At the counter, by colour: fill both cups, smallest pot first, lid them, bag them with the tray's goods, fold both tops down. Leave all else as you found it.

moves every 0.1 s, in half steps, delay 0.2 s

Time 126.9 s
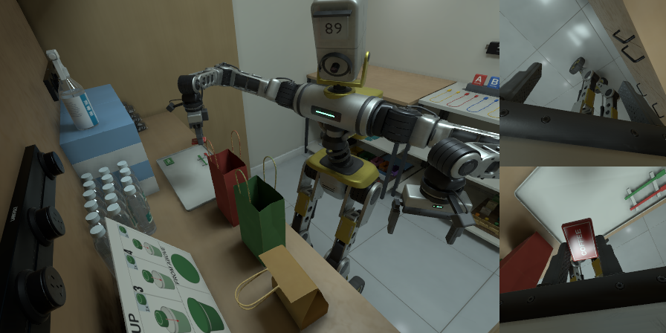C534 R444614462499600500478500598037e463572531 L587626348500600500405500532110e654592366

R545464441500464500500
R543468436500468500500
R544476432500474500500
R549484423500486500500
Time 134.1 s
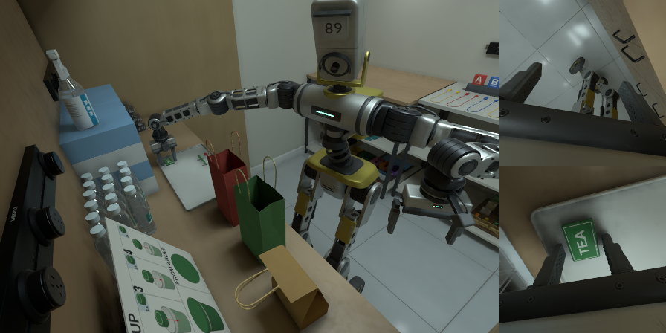C534 R386665508500600500585500552053e457597515 L587626348500600500405500532110e654592366

hold
hold
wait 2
R502470498
R507438495500498500500
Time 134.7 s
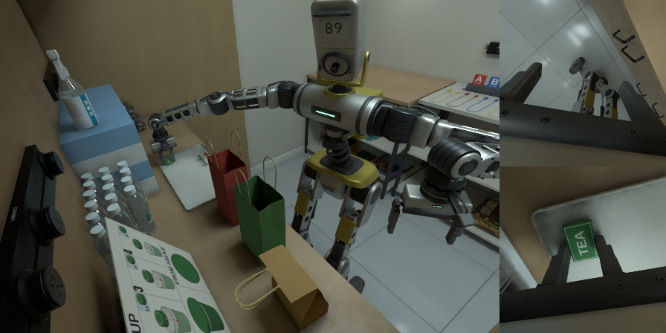C534 R386665508500600500585500552037e457598515 L587626348500600500405500532110e654592366

R517424485500490500500e511446544
R529432472500480500500e512450549
R543446463500472500500e515460553
R552456456500466500500
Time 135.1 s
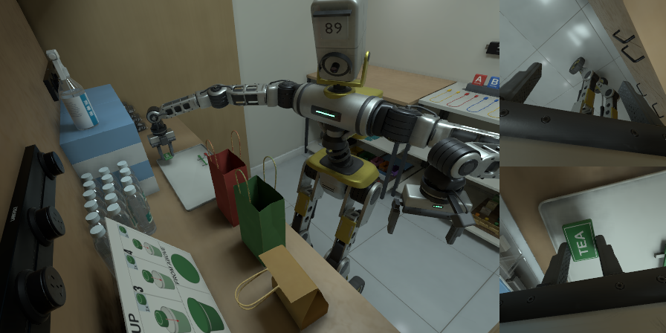C534 R389651505499600500581500559037e459588524 L587626348500600500405500532110e655591366

R555458450500462498500
R555458448500462498500
R557460449500462498500
R557460449500462500500
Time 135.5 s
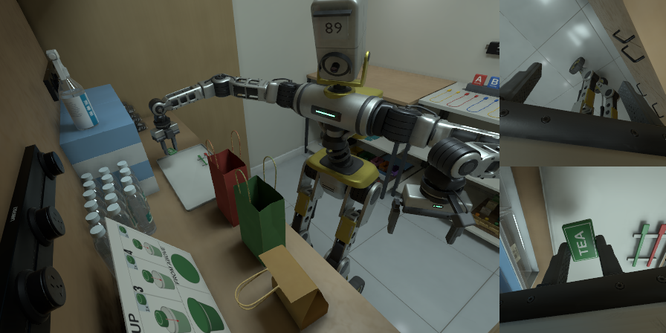C534 R399643496500600501566500576037e462583533 L587626348500600500405500532110e654592366

R557460449498462500500
R555460448500462498500
R555460448500462498500
R555460448500462498500
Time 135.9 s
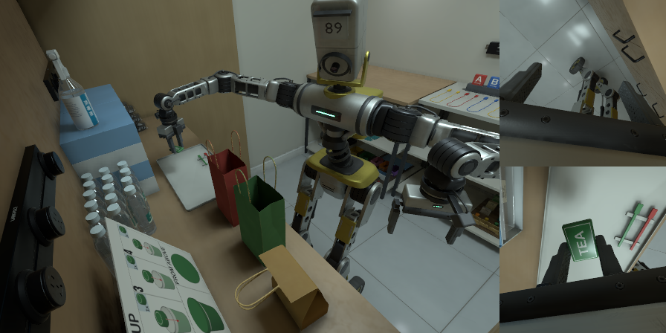C534 R411634486499600500542500591037e464581536 L587626348500600500405500532110e654592366

R557460451500462498500e500478490
R557460449500462500500
R557460449498462500500
R555460448498462498500
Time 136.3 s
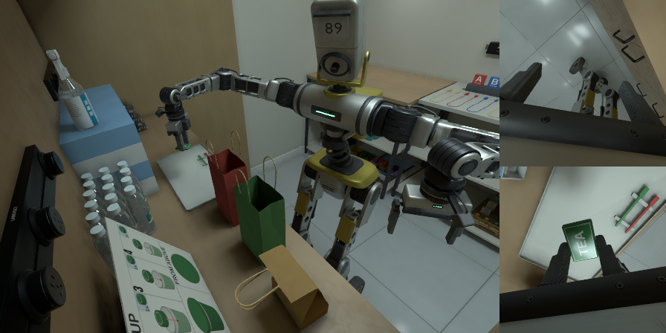C534 R423626475500600501515499599037e464577534 L587626348500600500405500532110e654592366

R555460448500462498500
R555460450500464500500
R555460450500464500500
R557460451500462498500
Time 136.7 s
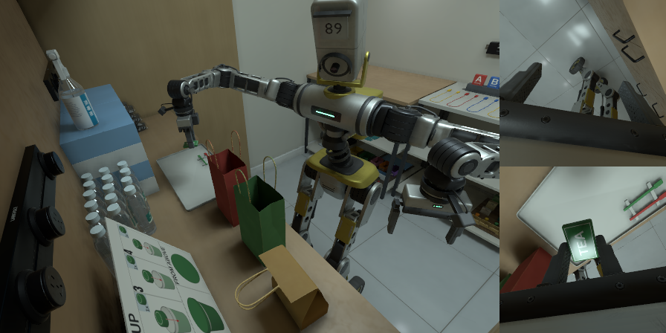C534 R435617464500600501487499599037e463573529 L587626348500600500405500532110e654592366

R555462448500462498500e498468463
R554464446500464500500
R554468442500468500500
R555476436500472500500
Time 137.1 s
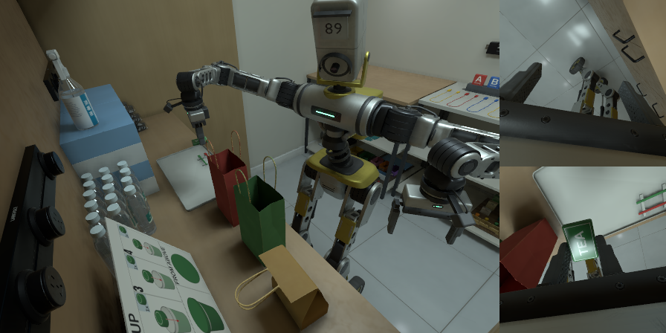C534 R447609453500600501460499592037e462567521 L587626348500600500405500532110e654592366

R555484424
R555490414500496498500e505472422
R554496408e508474416
R554498408498500500500e513480413
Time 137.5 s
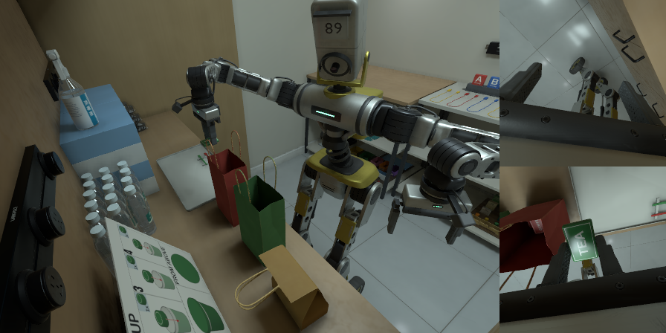C534 R461604436500600501446499584037e462562507 L587626348500600500405500532110e654592366

R556500408e517486412
R554500408e524488409
R552502407e530490408
R552502407
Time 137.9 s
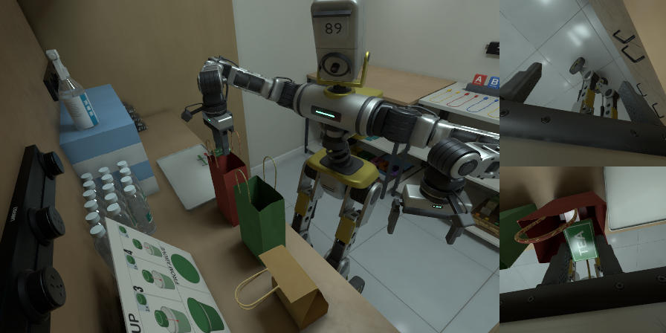C534 R471604419500600501446499584037e466558487 L587626348500600500405500532110e654592366

R552500405
R552500405
R554500408
R553500412
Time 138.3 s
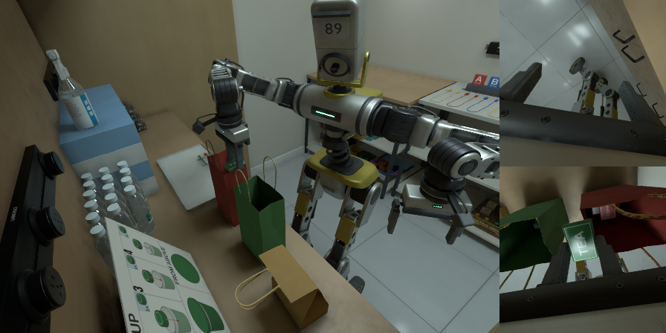C534 R483604399500600501446499584037e475558467 L587626348500600500405500532110e654592366

R547500423
R539500440
R522500467
hold
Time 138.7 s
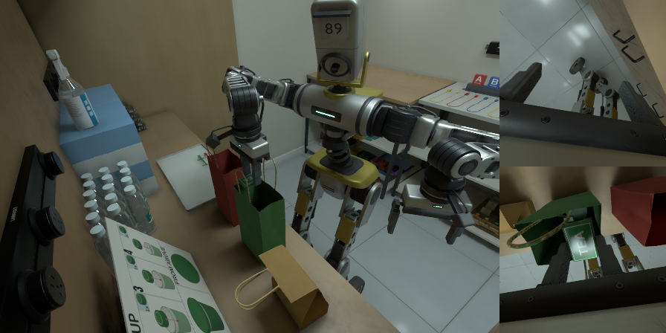C534 R494604381500600501446499584037e489561451 L587626348500600500405500532110e654592366

R498500500
hold
R500504500
R502528502
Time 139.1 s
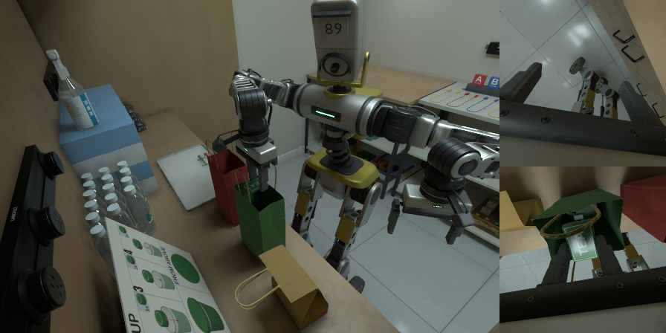C534 R495604379500600500446500584037e490561449 L587626348500600500405500532110e654592366

R504552503500498500500
R502562502e481518507
R500558502500500500513e485516504
R500536500
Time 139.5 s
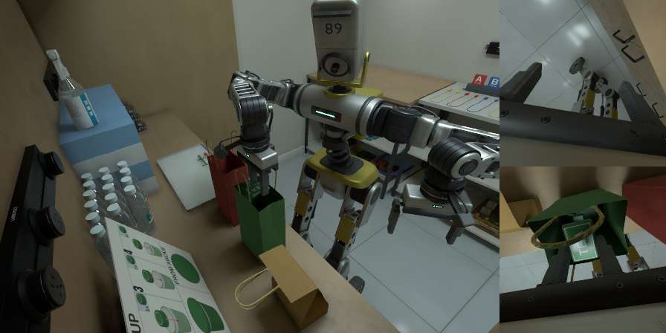C534 R496611379500600500445500584037e487564450 L587626348500600500405500532110e654592366

hold
R502500500
hold
hold
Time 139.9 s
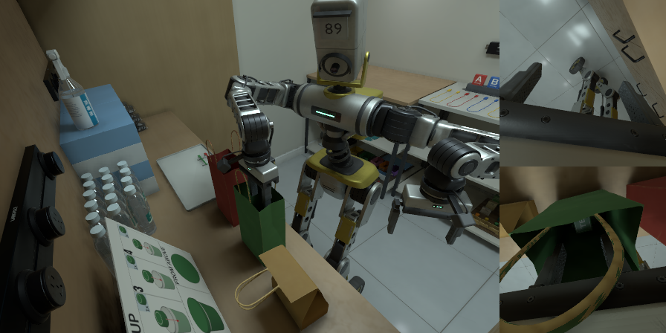C534 R496618379500600500445500584050e486566450 L587626348500600500405500532110e654592366

hold
R498494500
R498472500
R500446502
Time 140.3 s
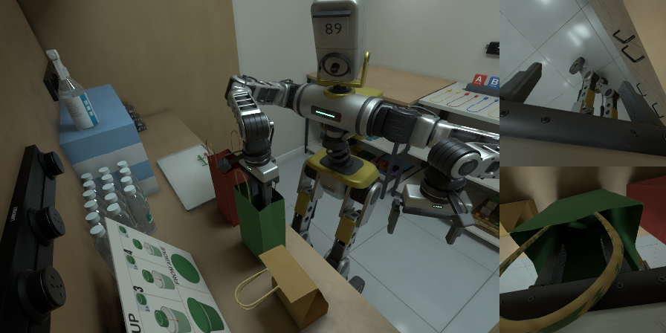C534 R496617379500600500445500584050e486565450 L587626348500600500405500532110e654592366

R496432510
R488436520
R467462549
R449488577
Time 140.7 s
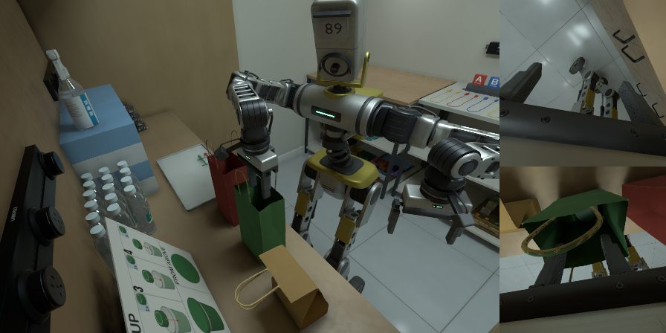C534 R495606380500600500445500584050e487560452 L587626348500600500405500532110e654592366

R442500592
R444502594e439490595
R448502595e447494597
R447502597e455500596
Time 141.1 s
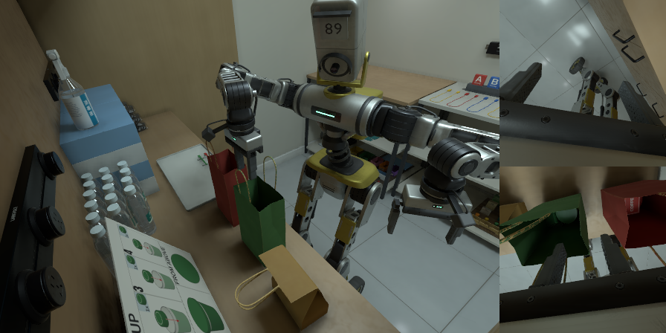C534 R483603399500600500445500584050e474558470 L587626348500600500405500532110e654592366

R445502596e462506595
R443500596e470508594
R444498594e476512593
R444500594e482516592
